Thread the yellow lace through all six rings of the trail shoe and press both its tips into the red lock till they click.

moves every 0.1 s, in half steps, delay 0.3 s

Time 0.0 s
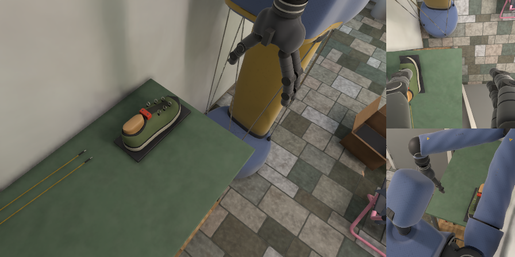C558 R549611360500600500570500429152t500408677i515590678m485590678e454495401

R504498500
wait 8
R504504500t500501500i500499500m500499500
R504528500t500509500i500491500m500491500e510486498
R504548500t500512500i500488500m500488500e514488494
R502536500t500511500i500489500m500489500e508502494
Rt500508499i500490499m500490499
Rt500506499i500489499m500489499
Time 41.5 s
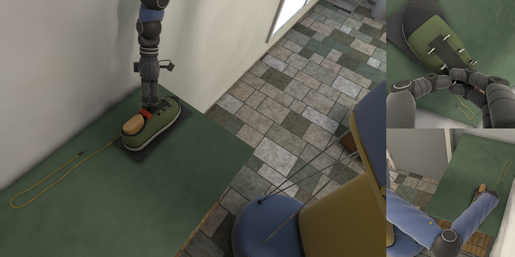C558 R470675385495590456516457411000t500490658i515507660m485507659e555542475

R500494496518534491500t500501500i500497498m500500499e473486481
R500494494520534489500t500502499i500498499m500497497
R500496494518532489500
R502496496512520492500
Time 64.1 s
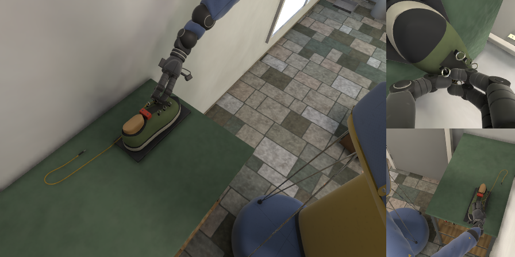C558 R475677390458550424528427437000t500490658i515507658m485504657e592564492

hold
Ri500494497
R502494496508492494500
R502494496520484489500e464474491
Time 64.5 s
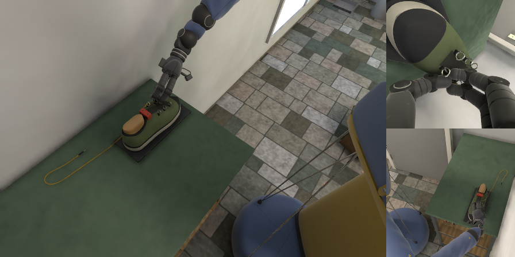C558 R475677390458550424528427437000t500490658i515506659m485503657e592564492

R500492494526478487500m500497499
R500492494528478485500
R500492496528478487500
R502492496530478489500
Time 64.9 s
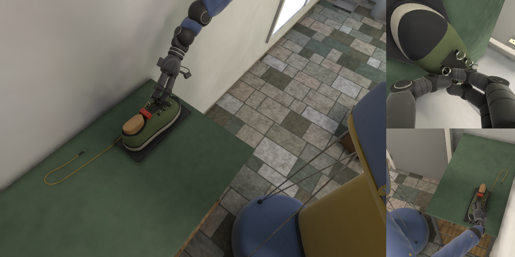C558 R475677391465556425529431434000t500491658i515506659m485503657e589561491

R502492496530478489500t500509495
R502494496530480487500
R502494496532480489500e423460462
R502494494534480491500
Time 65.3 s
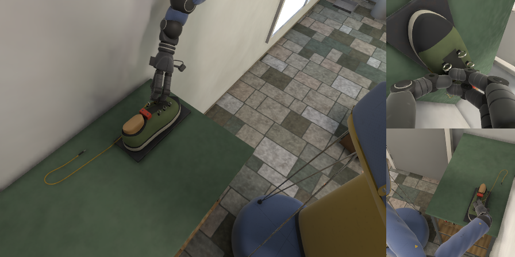C558 R475677391482573434534442426000t500491658i515506659m485503658e578555487

R502492494534480493500t500507496
R502492494532480493500
R502494496522486495500
hold
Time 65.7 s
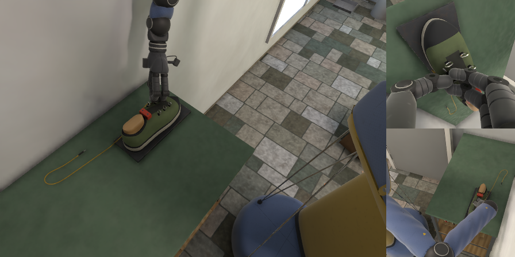C558 R475677391496587451541457420000t500492658i515506659m485502657e563547480

hold
R506496498502500500500
hold
R504496496504496500500
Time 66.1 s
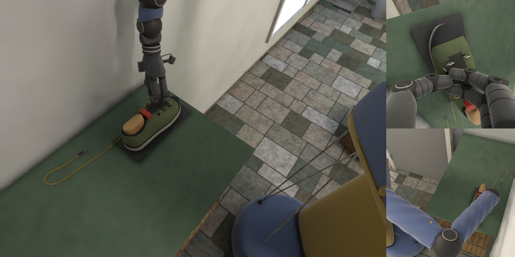C558 R475676391503593464548467418000t500492658i515506660m485502657e554542474

R502496498512486496500
R498494498522478493500e441484456
R496494498526474493500t500504497i500495497m500500501e436492448
R498496498528476495500t500502499i500497498m500502501
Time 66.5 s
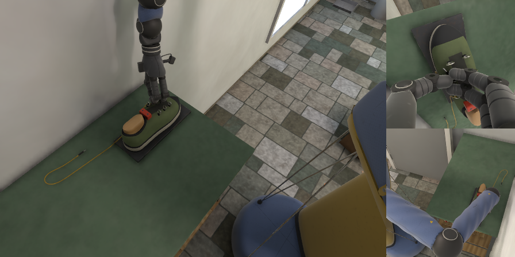C558 R475676391504594466549469419000t500492658i515506660m485502657e553541473

R500496502528482495500
R500494504526486495500
R502494502526490495500
R502494502526492495500
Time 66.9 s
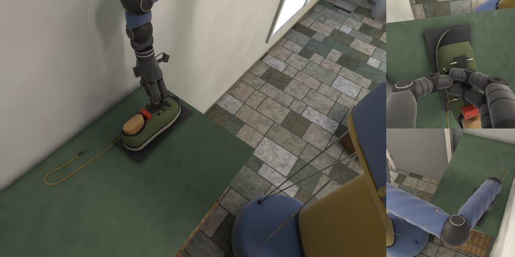C558 R475676392512598483561479424000t500492658i515506660m485503658e541538463

R502494500524492497500
R502494500522494497500
R502494502
R502494504506502498500
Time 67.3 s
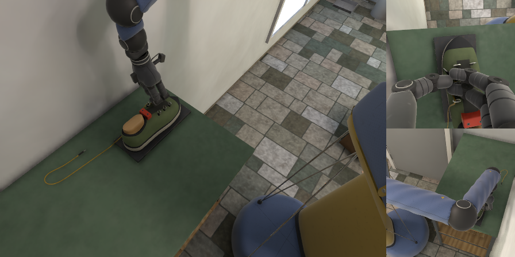C558 R474675394516599502567491426000t500492658i515506660m485504658e530534453

R504492508502504498500
R504492506500504498500
R502492506498506498500
R502492506498506498500
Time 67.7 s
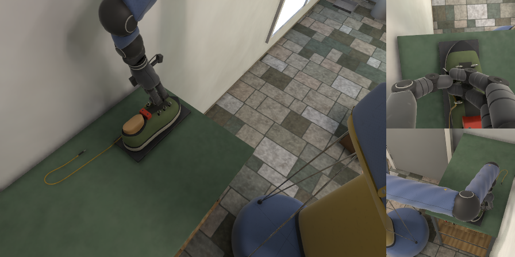C558 R474674395518598512568497427000t500492658i515506660m485504658e526532447

R502492506498506498500
R502492506498506498500
R504492508500506500500
R506492508504508502500
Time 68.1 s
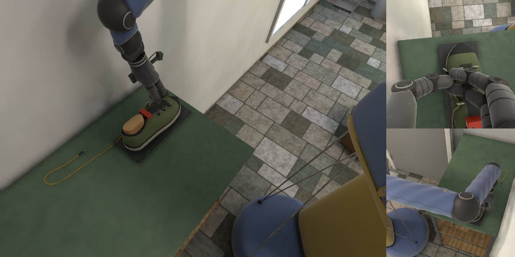C558 R475673396520597511565495424000t500492658i515506660m485504658e527532448

R512492510506514504500
R520488513506518508500
R528484513508520512500e529492531
R534480511507520516500e533490533
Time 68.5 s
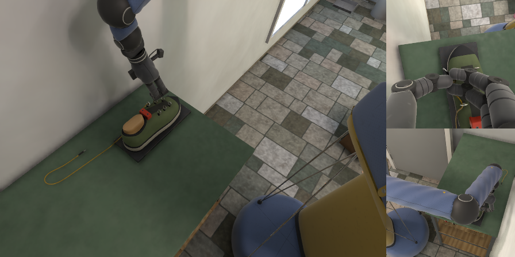C558 R475672398521597510561495421000t500492658i515506660m485504658e528532450

R536478511509522516500e537494537
R538478513507524516500e541496539
R535478521504520512500
R535478531498514508500
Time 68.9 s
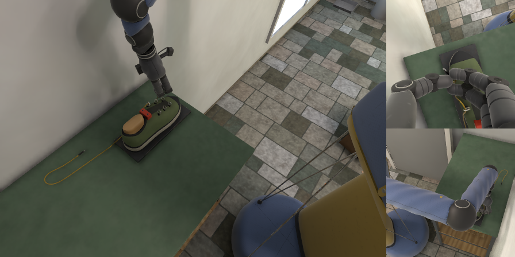C558 R480670402514598512549504413000t500492658i515507660m485504658e535530456

R533480537494512506500
R533480543492510504500
R533478545490510504500
R531478547490510504500
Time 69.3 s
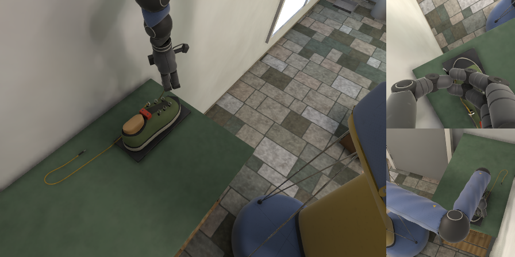C558 R487665407506599514535511407000t500492658i515507660m485504658e545529466

R531478547492510504500e582508551
R532478549492510506500t500501500e588510549
R534476551492510504500e591516547
R532478549494508502500e577516536
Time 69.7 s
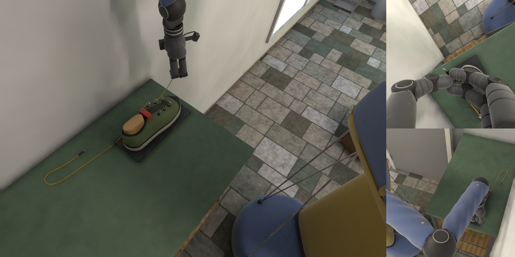C558 R494662417503600506527505404000t500492658i515507660m485504658e562531478

R517486539498510502500e549510522
R495498524500514500500e514504506
R468516507500518498500
R450530490502518500500
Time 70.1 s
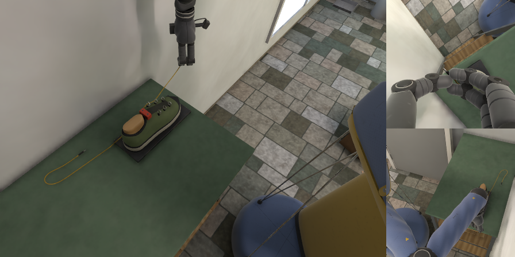C558 R501657428500600500520500402000t500492659i515507660m485504658e581533488

R443538482502518500500
R441540480500516500500
R441544478500516502500e433510466
R439544472500518502500
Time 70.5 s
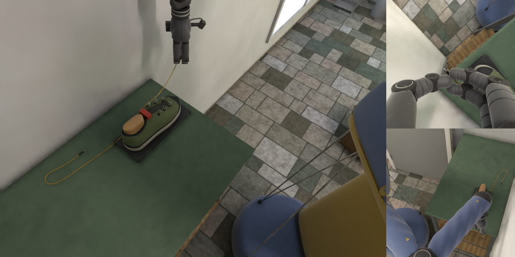C558 R495661430500600500508500400000t500492659i515507660m485504658e577534486

R437546466500516502500
R437548460500514502500
R439542456500512502500
R445538456500508502500e439524456
